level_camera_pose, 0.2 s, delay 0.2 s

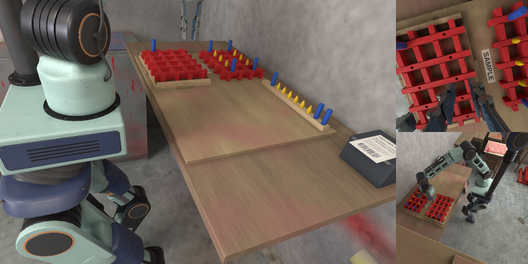R -8 261 983, 1 100 0, 93 -1 37, 26. Base. Camera 1273, 6 59 80, 100 -10 0
R498565496501600500593499537026 B500500500

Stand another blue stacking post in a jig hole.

R521568487501600500593499537026
